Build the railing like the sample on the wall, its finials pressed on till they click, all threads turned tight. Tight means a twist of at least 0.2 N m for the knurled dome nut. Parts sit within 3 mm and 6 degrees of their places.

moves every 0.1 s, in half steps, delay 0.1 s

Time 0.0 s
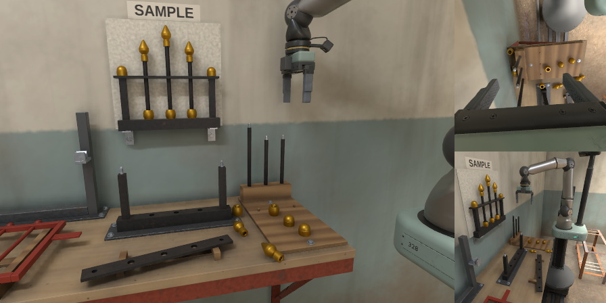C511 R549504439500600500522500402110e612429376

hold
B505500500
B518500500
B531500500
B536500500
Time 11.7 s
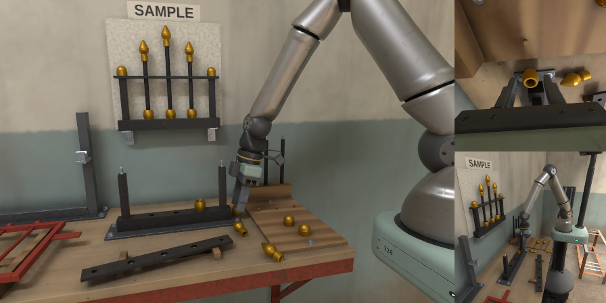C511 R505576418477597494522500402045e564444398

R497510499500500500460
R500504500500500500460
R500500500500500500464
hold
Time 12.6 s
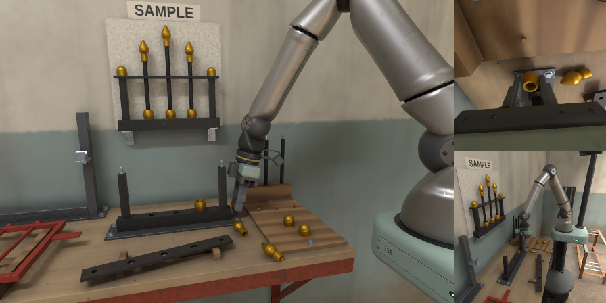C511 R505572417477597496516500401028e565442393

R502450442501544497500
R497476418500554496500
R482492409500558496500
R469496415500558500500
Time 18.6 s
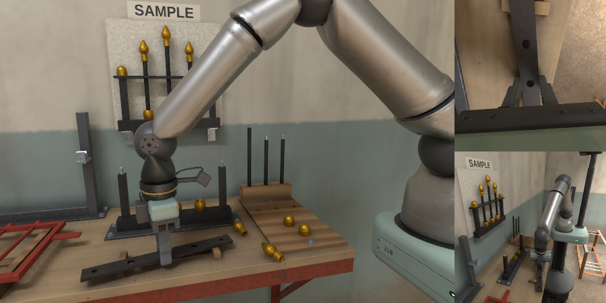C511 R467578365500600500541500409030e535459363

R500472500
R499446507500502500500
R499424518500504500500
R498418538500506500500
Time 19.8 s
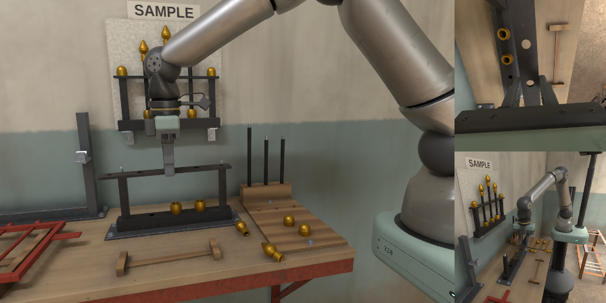C511 R466538395500600500527500404030e548448375

R496470568500508500500
R498502543
R500526515500504500500
R501522502
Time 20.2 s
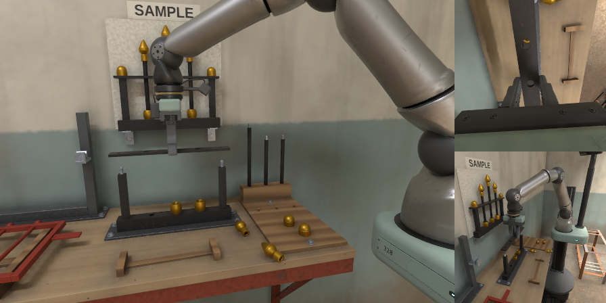C511 R465535407500600500522499403030e547450378

R500508500
hold
hold
hold
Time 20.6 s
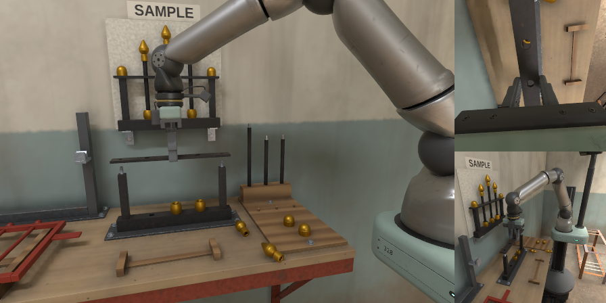C511 R465537407500600500521500402030e546450378

R502502499501500502500
R503506501
R501508502
R500508500
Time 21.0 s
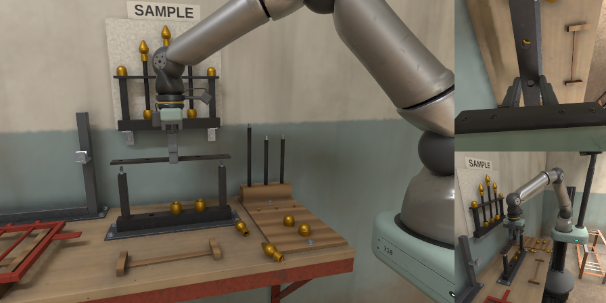C511 R466539407499600500521500402030e546450378

R500510500
R500508500
R500508500
R502508499
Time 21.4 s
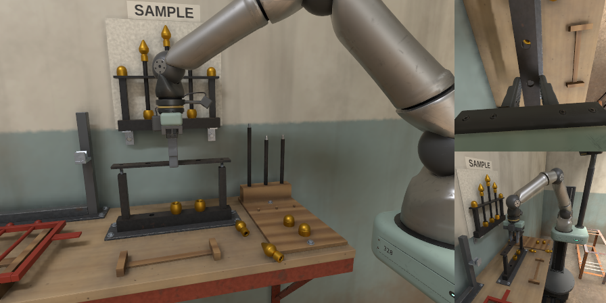C511 R465541407500600500521500402030e546451379

R502510499
R500508500
R500508500
R500508500
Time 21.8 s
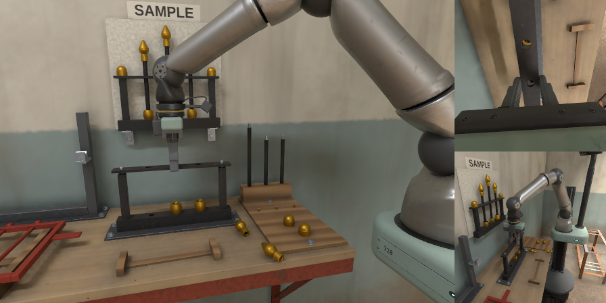C511 R466544407500600500521500402030e545451379

R500508500
hold
hold
R500504500501500502512
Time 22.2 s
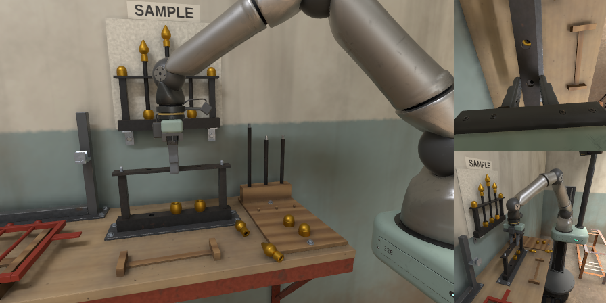C511 R466545407500600500521500402030e544451379

hold
hold
hold
R500494500
R500476500
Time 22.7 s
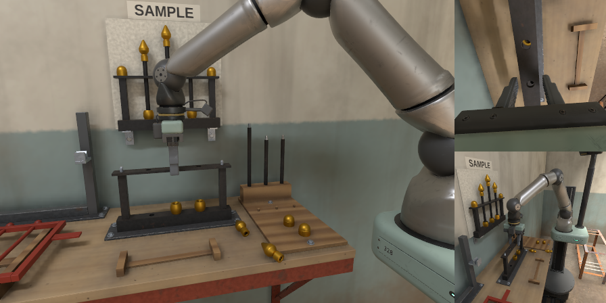C511 R466545407499600500521501402042e545451379

R504458498
R513444494500502500500
R532450487500504500500
R562478476500506500500
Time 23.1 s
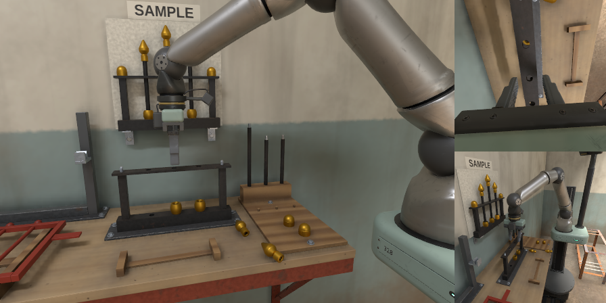C511 R468536406499600500520501402042e551446377

R584506467499508498500
R591522464499508498500
R592530466500508500500
R592532470500510500500
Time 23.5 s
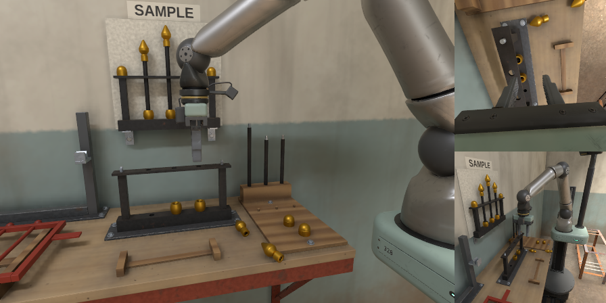C511 R486537399499600500515500401042e565438372

R592532479499510498500
R593532486499510498500
R594534494499510498500
R595536504499508498500
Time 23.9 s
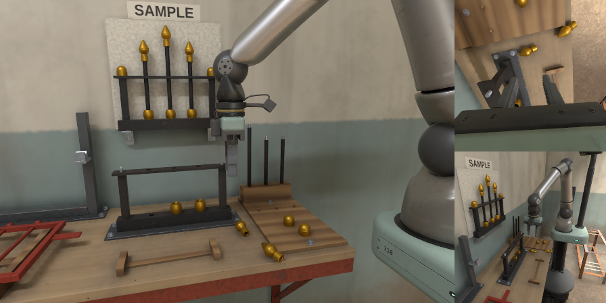C511 R507545394499600500507500400042e578433370

R592538512500508500500
R591538520500510500500
R586542524499508498500
R574550521499506498500
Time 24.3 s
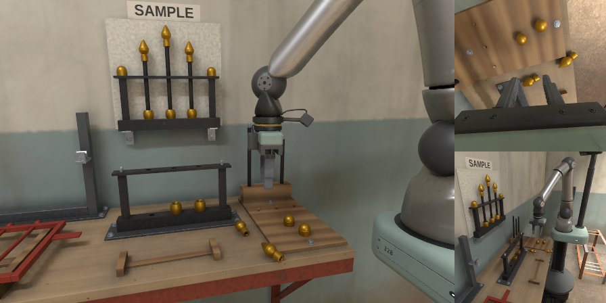C511 R527553398499600500500500400042e586431371

R556556516500506500500
R530554508502506499500
R511544504
R501524502
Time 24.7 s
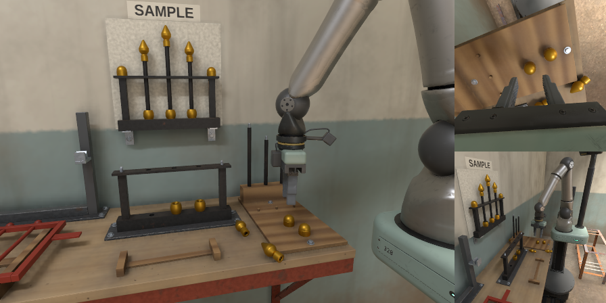C511 R537565400500600500496500400042e580432374

hold
hold
R499524498
R501550497498500501500
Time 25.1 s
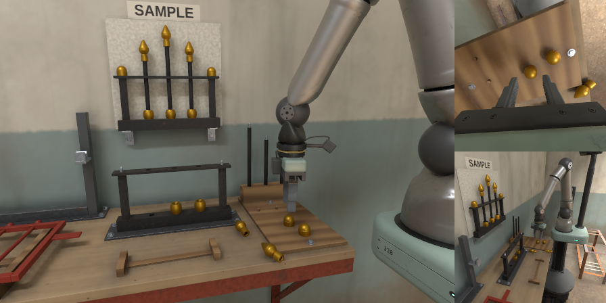C511 R537568401500600500496500400042e577433375

R499550498
R500536500
R500522500
R500510500
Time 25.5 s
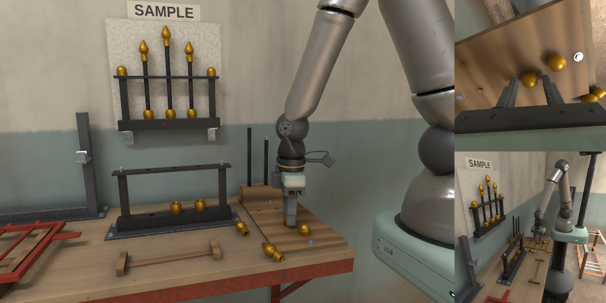C511 R537577400500600500496500400042e569437379

hold
R500500500
R500500500499500498460
R500500500499500498460
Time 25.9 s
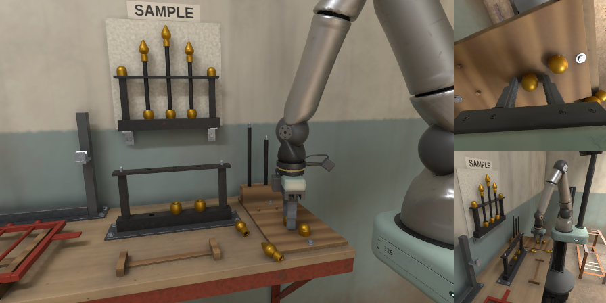C511 R538578400500600499496499400042e568437379

R500500500500500500463
hold
R500498500
R500488500
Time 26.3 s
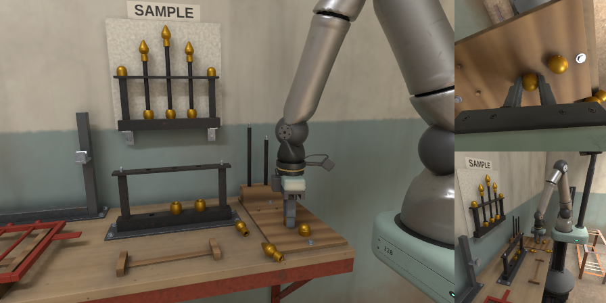C511 R538578400500600499496499400026e568437379

R498474501
R488448497500498500500
R470428492500496500500
R444430484500496500500
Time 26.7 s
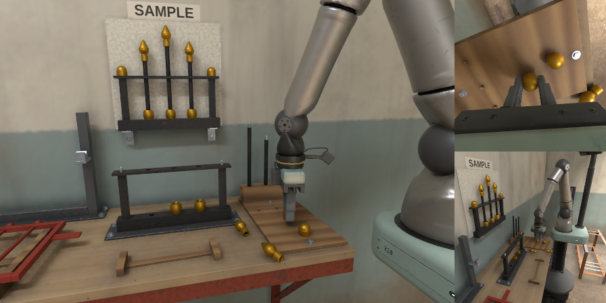C511 R535570400500600499497499400026e577433374

R420442480500494500500
R408452477500494500500
R405458476500494500500
R401460478500492500500
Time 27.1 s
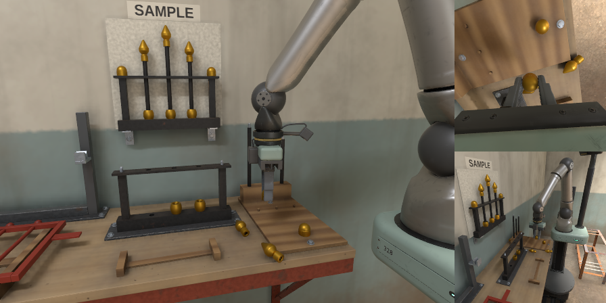C511 R518557395500600500501500400026e575434371

R400460480500492500500
R400462485501494502500
R400464489501492502500
R401462495500492500500
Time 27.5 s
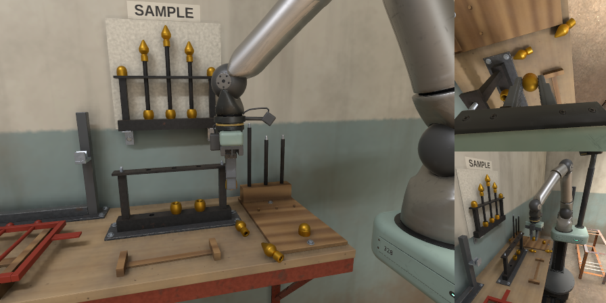C511 R496548391500600500507500400026e565438370

R400462503498492501500
R400464507499492503500
R399464511501492502500
R399464516500494500500
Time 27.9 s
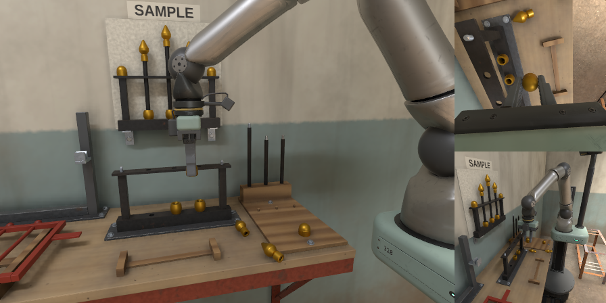C511 R473540392500600500513500401026e551445372

R400464518500494500500
R399466520501494502500
R400468522501494502500
R407480523501494502500
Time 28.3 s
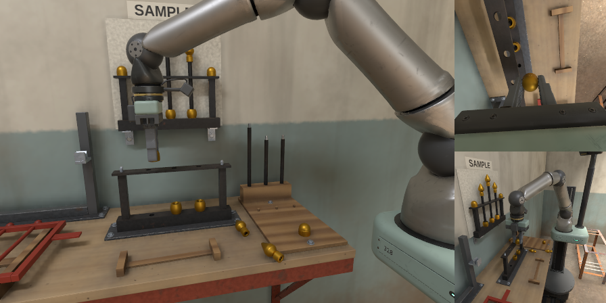C511 R451532396501600500518500402026e535460376

R414490518501494502500
R439510511
R470534507501498502500
R490532502
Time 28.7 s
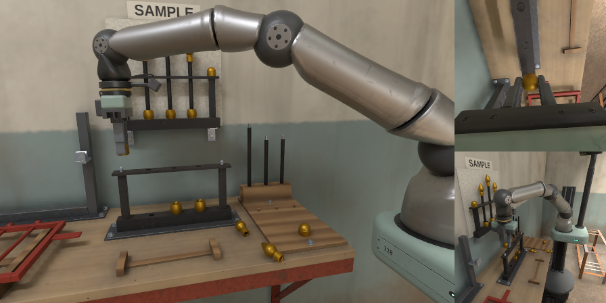C511 R436533400501600500521500402026e523477380

hold
hold
hold
R500500500
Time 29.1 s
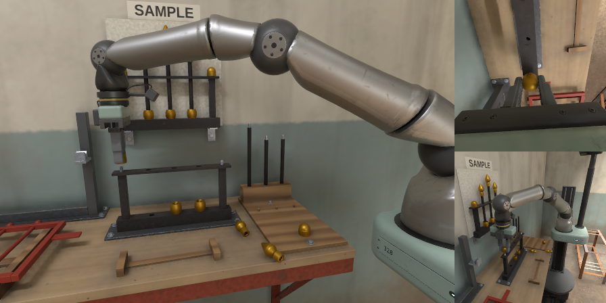C511 R435536400500600500521500402026e523477379

R500506500498500501500
R499512498
R500514500
R502512499
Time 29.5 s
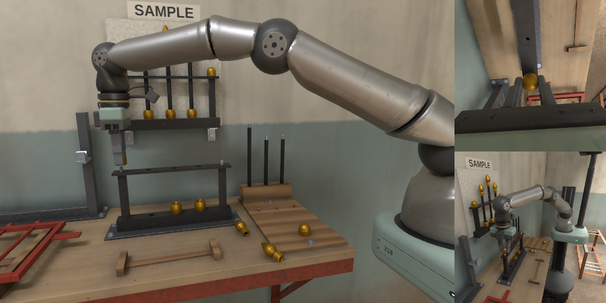C511 R435538400500600500521500402026e523477380

R500510500
R500508500
R500508500
R500506500
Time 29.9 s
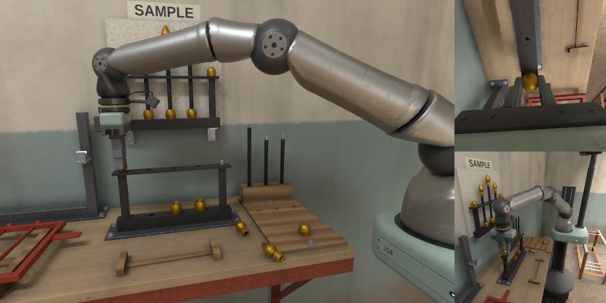C511 R435541400500600500521500402026e523477380

hold
hold
R500504500500540500500
R500504500500582500500
